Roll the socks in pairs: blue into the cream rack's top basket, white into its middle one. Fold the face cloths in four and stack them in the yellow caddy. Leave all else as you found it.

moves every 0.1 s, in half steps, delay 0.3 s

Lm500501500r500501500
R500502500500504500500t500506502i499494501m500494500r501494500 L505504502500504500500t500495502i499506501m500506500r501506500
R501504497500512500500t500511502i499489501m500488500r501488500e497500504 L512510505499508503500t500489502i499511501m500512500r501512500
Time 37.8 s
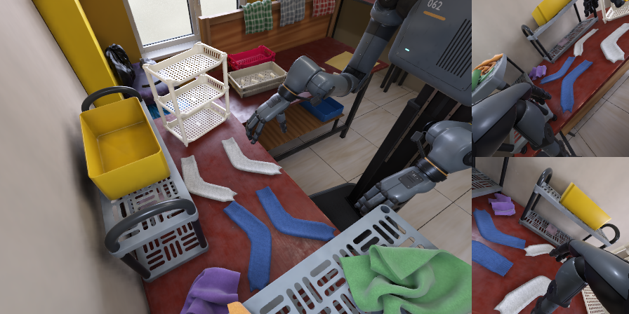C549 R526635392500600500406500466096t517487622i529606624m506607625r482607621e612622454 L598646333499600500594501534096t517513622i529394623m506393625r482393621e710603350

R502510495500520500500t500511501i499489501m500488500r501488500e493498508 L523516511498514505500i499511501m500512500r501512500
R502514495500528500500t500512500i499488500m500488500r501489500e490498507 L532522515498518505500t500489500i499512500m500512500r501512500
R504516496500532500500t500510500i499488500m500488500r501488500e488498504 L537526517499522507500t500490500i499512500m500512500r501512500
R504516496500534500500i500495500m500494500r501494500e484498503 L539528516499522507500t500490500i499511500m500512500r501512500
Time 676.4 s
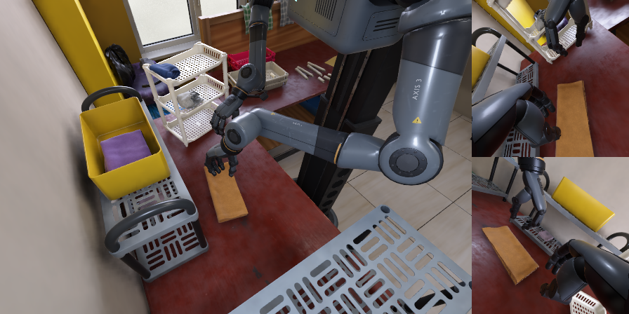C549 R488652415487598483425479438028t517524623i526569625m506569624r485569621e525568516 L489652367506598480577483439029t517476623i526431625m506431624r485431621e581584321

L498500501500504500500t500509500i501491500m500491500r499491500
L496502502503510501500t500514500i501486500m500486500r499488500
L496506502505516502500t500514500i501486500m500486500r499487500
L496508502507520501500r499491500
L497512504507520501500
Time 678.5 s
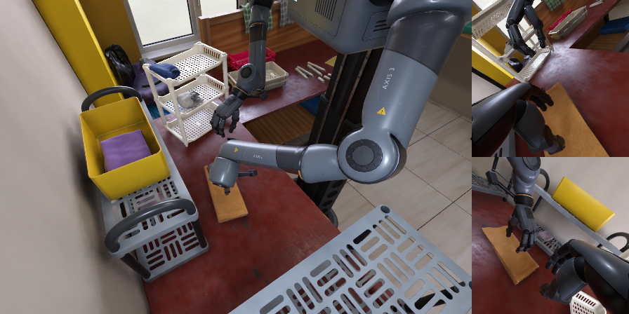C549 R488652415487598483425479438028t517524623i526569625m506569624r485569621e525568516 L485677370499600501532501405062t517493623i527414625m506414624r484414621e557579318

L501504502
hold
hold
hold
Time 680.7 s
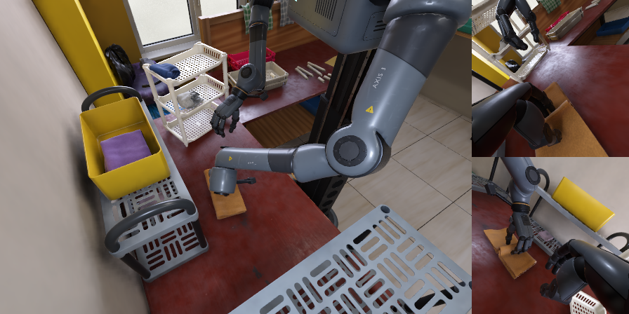C549 R488652415487598483425479438028t517524623i526569625m506569624r485569621e525568516 L485682370499600502530502405030t517480624i525433625m506434624r486436621e556580321

Lt500494500i499506500m500505500
Lt500494500i499506500m500505500r500505500
Lt500494500i499507500m500505500r501506500
Lt501493500i499507500m500505500r501506500
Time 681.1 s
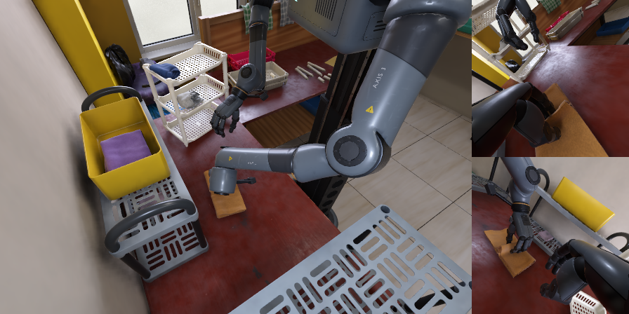C549 R488652415487598483425479438028t517524623i526569625m506569624r485569621e525568516 L485681370499600502530502405021t516476624i525438625m506439624r486442621e556580321

Lt501493500i499508499m500505500r501506500
Lt501492499i499508498m500505499r500505499
Lt501496499i499507498m500506499
Li500503499m500506499
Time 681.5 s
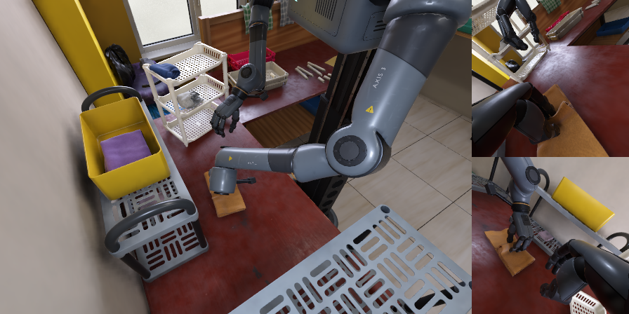C549 R488652415487598483425479438028t517524623i526569625m506569624r485569621e525568516 L485681370499600502530502405010t516472625i524445626m506444625r487449622e556580321

Lm500506499
Lt501492499i500504499m500502499
Lt501485497i499508498m500503498
Lt502478494i499512496m500505497
Lt503475492i499514495m500507497
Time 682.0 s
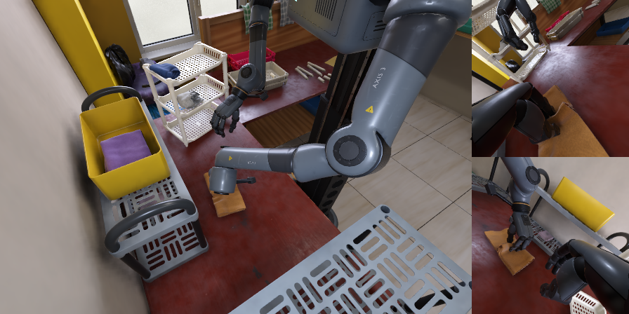C549 R488652415487598483425479438028t517524623i526569625m506569624r485569621e525568516 L485681370499600502530502405008t516472624i524447625m506448625r487452621e556580321

hold
L501502497
L501494497
L501484497t503476492e502490486
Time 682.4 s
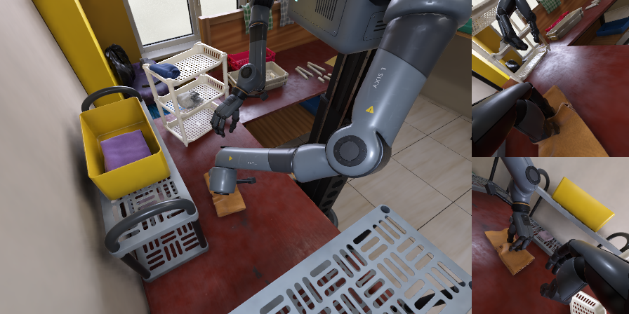C549 R488652415487598483425479438028t517524623i526569625m506569624r485569621e525568516 L485681370499600502530502405006t516470624i524449625m506447625r487452621e556580321

L500470500m500507496e505486478
L498458501e509484473
L500454500
L500454500500498500500
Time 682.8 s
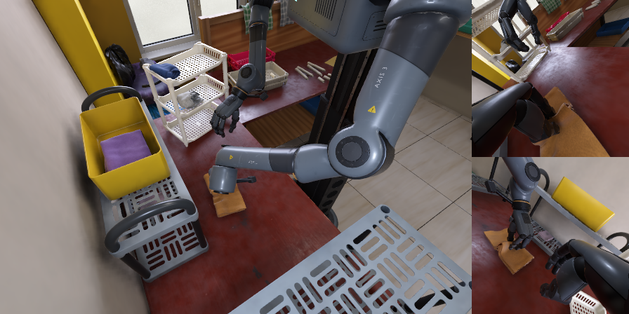C549 R488652415487598483425479438028t517524623i526569625m506569624r485569621e525568516 L486678370499600502530502405005t516470624i524449625m506448625r487452621e556578318

L499454498
L499454498500498500500
L496454497
L496456497500498500500
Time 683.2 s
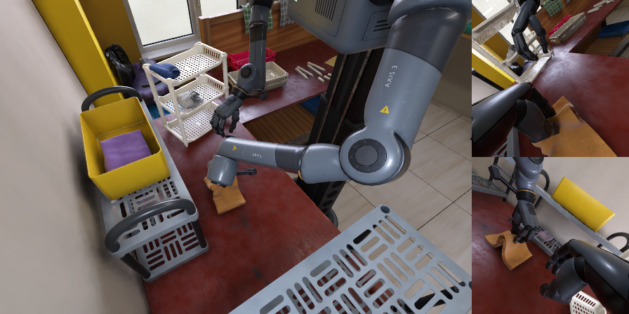C549 R488652415487598483425479438028t517524623i526569625m506569624r485569621e525568516 L486668369499600502531502405005t516470624i524449625m506448625r487452621e559575312

L496456497500496500500
L498456496
L498454496500498500500
L496456497500496500500
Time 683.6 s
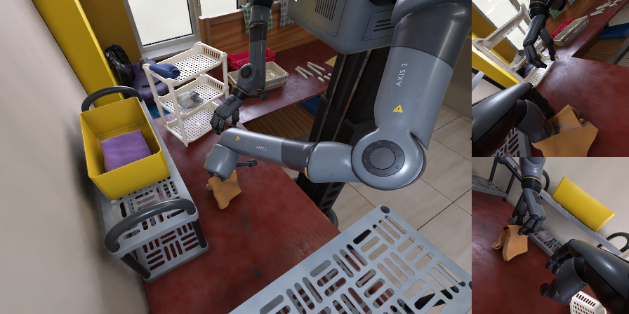C549 R488652415487598483425479438028t517524623i526569625m506569624r485569621e525568516 L485658369499600502533502406005t516470624i524449625m506448625r487452621e561572308

L496466497
L499476498
L499486498
hold
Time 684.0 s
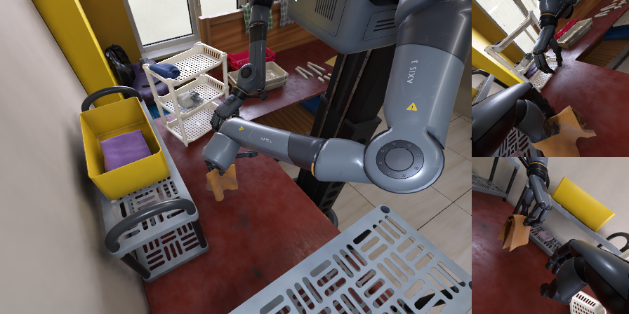C549 R488652415487598483425479438028t517524623i526569625m506569624r485569621e525568516 L484649368499600502535502406005t516470624i524449625m506448625r487452621e563569305

hold
hold
hold
hold
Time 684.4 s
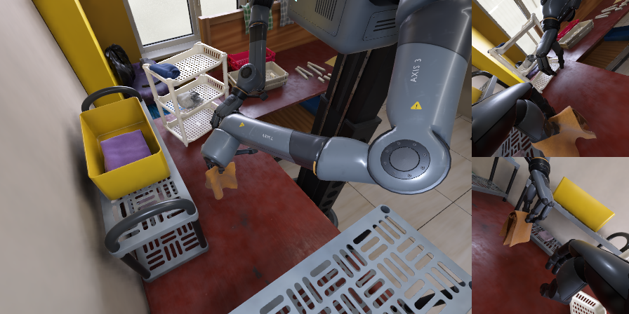C549 R488652415487598483425479438028t517524623i526569625m506569624r485569621e525568516 L484647368499600502535502406005t516470624i524449625m506448625r487452621e563568304

hold
hold
hold
hold
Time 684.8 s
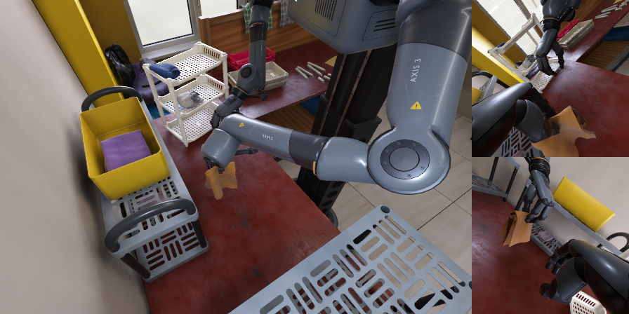C549 R488652415487598483425479438028t517524623i526569625m506569624r485569621e525568516 L484647368499600502535502406005t516470624i524449625m506448625r487452621e563568304

hold
hold
hold
hold
